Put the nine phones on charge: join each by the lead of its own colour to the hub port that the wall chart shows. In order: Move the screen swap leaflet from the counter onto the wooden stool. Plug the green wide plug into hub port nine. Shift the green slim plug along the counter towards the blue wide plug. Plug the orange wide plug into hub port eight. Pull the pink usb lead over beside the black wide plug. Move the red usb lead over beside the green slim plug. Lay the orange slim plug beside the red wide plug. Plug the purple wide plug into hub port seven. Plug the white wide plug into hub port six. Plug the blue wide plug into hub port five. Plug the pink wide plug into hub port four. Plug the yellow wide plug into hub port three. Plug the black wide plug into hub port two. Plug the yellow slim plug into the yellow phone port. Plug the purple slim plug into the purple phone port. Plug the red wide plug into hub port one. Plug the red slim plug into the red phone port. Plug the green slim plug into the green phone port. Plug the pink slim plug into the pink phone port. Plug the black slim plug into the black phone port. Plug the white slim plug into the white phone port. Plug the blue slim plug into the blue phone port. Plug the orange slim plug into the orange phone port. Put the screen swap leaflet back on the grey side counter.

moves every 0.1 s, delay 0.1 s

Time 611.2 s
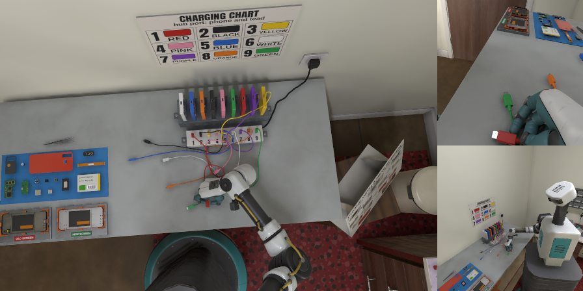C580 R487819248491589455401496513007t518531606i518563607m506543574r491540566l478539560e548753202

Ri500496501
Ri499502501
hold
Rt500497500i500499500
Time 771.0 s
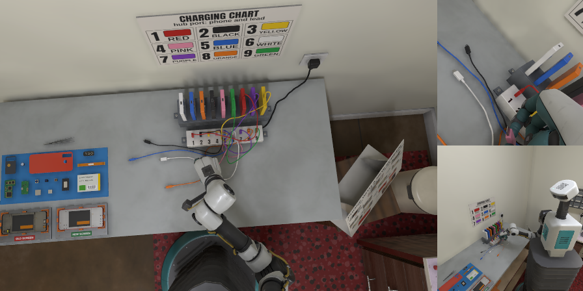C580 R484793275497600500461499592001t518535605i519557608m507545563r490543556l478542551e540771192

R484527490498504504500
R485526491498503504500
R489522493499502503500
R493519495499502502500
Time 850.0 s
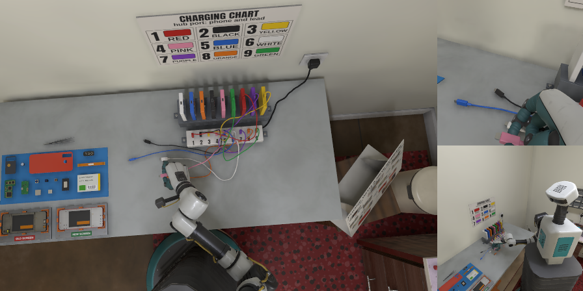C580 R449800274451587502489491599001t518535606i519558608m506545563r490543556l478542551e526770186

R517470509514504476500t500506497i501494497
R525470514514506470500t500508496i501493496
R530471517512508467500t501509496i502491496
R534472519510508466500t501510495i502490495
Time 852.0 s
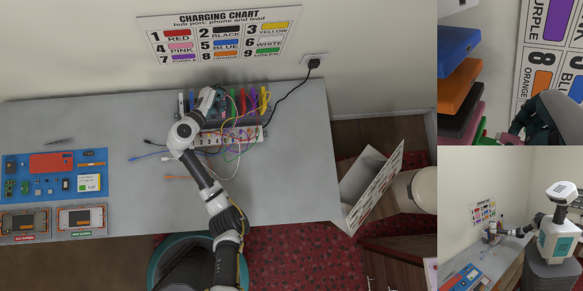C580 R506767335583554518487487598001t517536606i518557608m506546562r490543556l478542551e505756231

R498508505493499500500t501510495i502490495
Rt501509495i502491495
Rt501505497i501495497
Rt501505498
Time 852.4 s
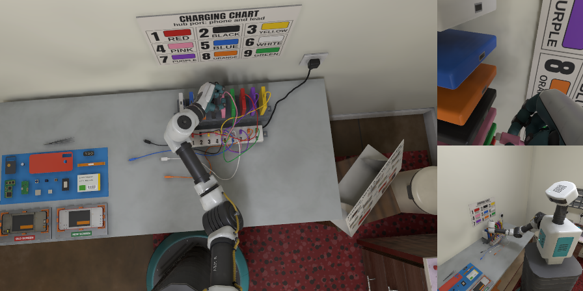C580 R505770337582555514487496599001t517535606i519557608m506546562r490543556l478542551e501754235

hold
R499500499
hold
hold
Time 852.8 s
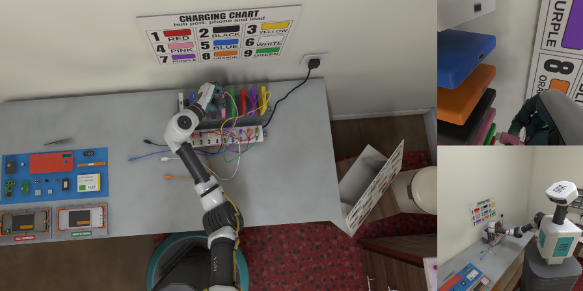C580 R505770337582555514486495599002t517535606i518557608m506546562r490543556l478542551e501754235

hold
Rt501509496i502492496m500499501r500500501
Rt501511494i502490494
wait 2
Rr500500499
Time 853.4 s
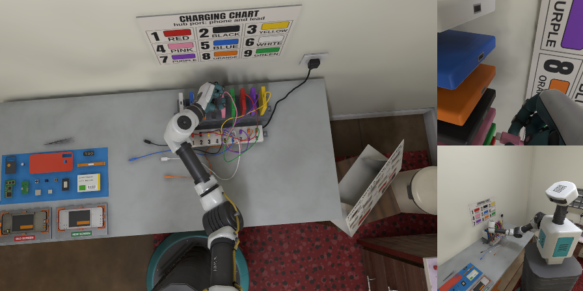C580 R505770337582555514486495599000t517536606i518557607m506545563r490543556l478542551e501754235

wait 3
R500499499
hold
R500500499
hold
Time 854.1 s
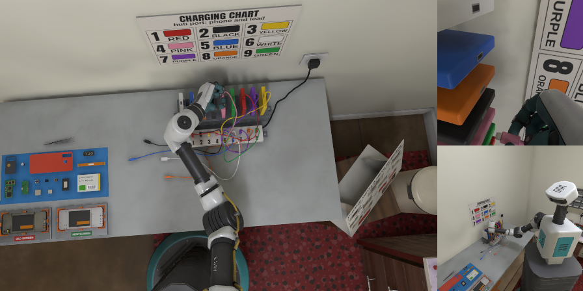C580 R505769337582555514486495599000t517536605i518557607m506545563r490543556l478542551e501754235

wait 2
Rt502509496i502491495m500501499
Rt501508497i501492496
Rt501510495i502490495
Rt501511495
hold
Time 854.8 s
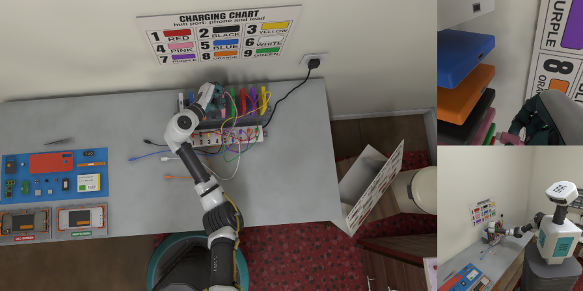C580 R505769337582555514486495599001t517535606i518557608m506546562r490543556l478542551e501754235

hold
hold
hold
R500503499502500497500
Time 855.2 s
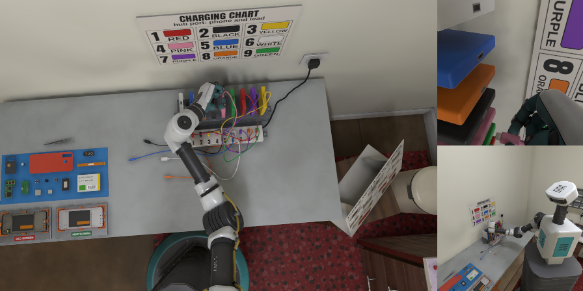C580 R505769337582555514486495599001t517536606i519557608m506546562r490543556l478542551e501754235

R501505499504499494500
R500507499504498495500
R500507499503499497500
hold
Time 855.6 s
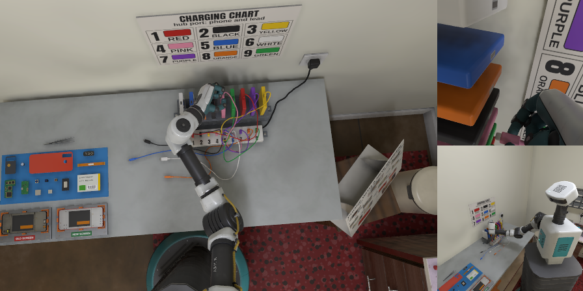C580 R506771337585550517485492599001t517536606i519557608m506546562r490543556l478542551e501755233

hold
hold
R500501499
hold
R499502499
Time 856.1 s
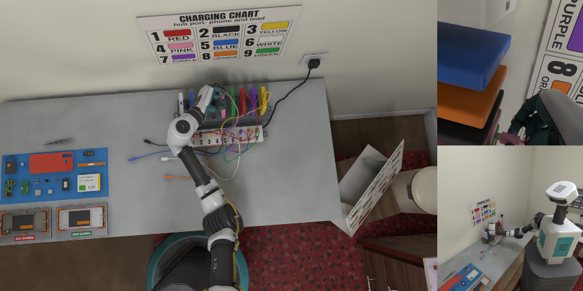C580 R506772337586548518485491598001t517536606i519557608m506546562r490543556l478542551e501755233

R499502499
R499503499
R500503499
Rt503512494i502488493
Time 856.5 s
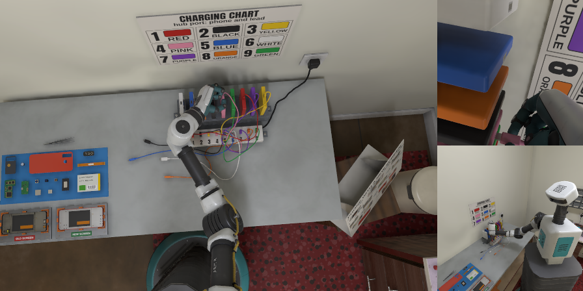C580 R506773337586548518485491598001t517536606i519557608m506546562r490543556l478542551e500756233

Rt503514493i502486492
Rt504516491i503484490
Rt504518489i503482488
Rt504520488i503480487
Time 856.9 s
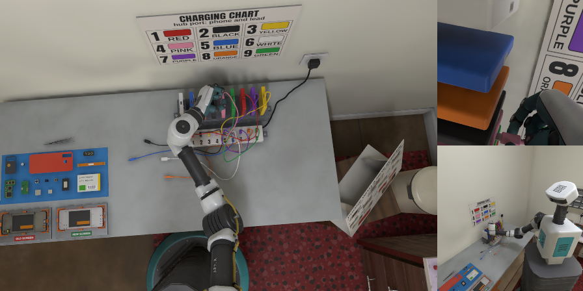C580 R506773337586549518485491598000t517537606i520557608m506546562r490543556l478542551e500755233

R500502498501498500500t504522486i504479485
R500502498502495500500
R500502498503496500500
R500503498503501500500
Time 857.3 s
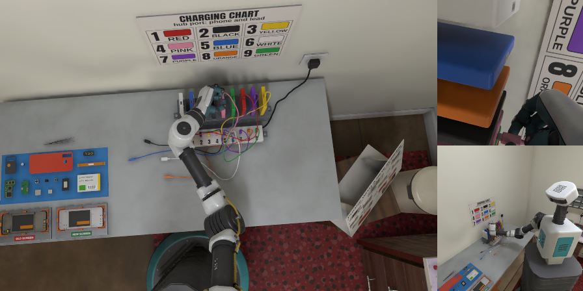C580 R506773337585548521482490598000t516537605i518557608m506546562r490543556l478542551e502756232

R500503499503505500500
R499503499503508500500
hold
R500504498500501500500
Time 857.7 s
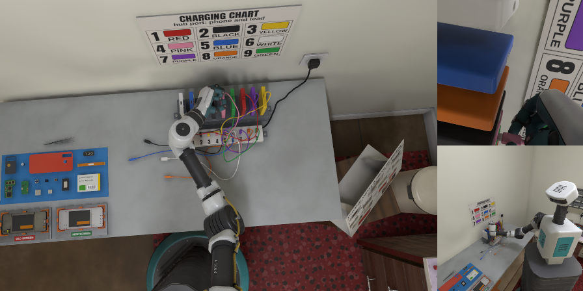C580 R506773337586548519487485598000t516537605i519557608m506546562r490543556l478542551e500756232

R501504498500497499500
R501503499500497499500
R500503499500498500500
hold
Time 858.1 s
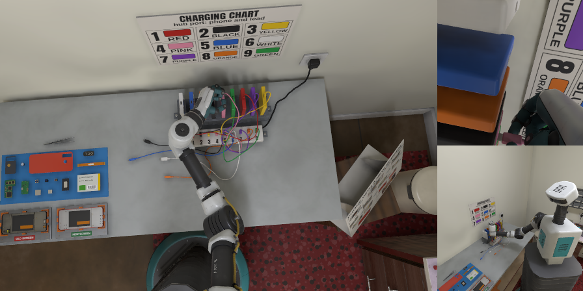C580 R506773337586547520485484598000t516537605i518557608m506546562r490543556l478542551e501756232

hold
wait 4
R499503498
hold
hold
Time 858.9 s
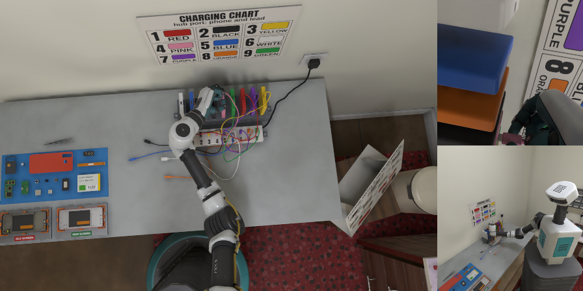C580 R506773337585548521485484598000t516537605i518557608m506546562r490543556l478542551e502757231

hold
hold
hold
R499503499
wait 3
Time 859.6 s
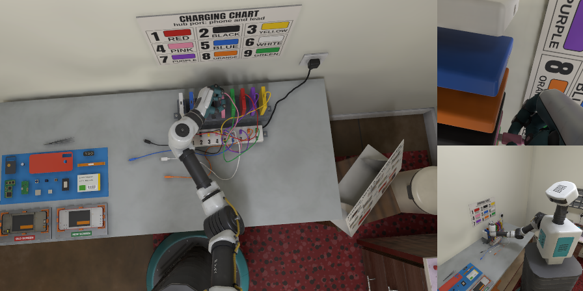C580 R505773337585548521485484598000t516537605i518557608m506546562r490543556l478542551e501757231

R500504498500496500500
R500505498500493500500
R501505498501497500500
R501505498501503500500
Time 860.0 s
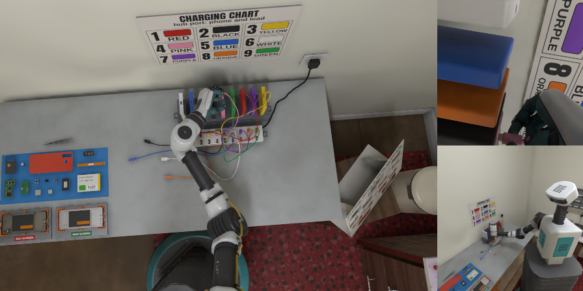C580 R505773337584548526479484596000t515537605i518557608m506546562r490543556l478542551e504757230

R500506499501509499500
R499506499500511499500
R499507498500505500500
R500507498499498500500
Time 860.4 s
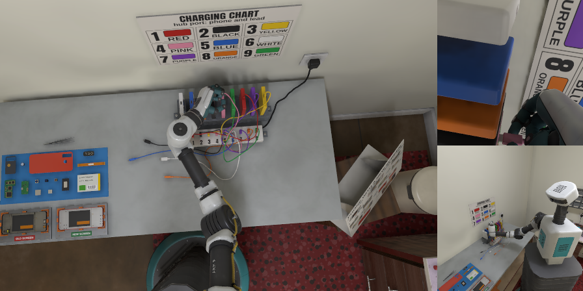C580 R505774337586547518490482598000t515538604i518557608m506546562r490543556l478542551e499756232

R501507498499496500500
R501506498499496500500
hold
hold
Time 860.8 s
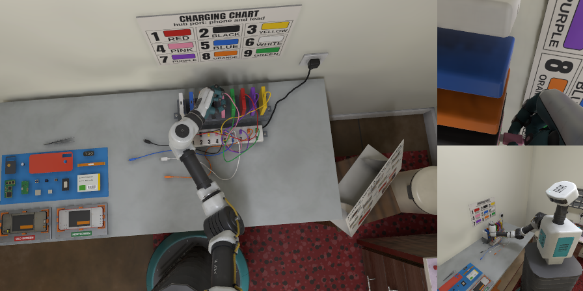C580 R506774337585547522485482597000t515538604i518557608m506546562r490543556l478542551e502757231

R500507498500499499500
R501507497501498499500
R501508497501499500500
R501509497501501500500
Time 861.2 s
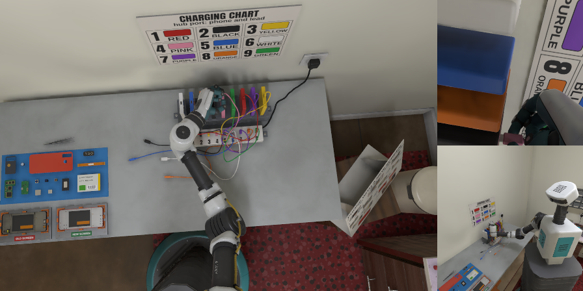C580 R506774337585547524483481597000t514538604i518558608m506546562r490543556l478542551e502757230

R500509498501503500500
R500509497500504499500
R501510497499502499500
R501510497499500500500
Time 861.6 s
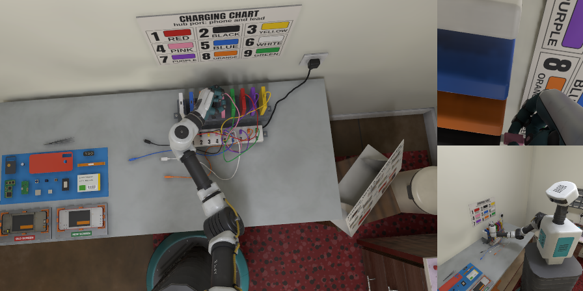C580 R506774337586546522487479597000t514538604i518558608m506546562r490543556l478542551e501757231

R501510497499499500500
hold
R501509497499499499500
hold
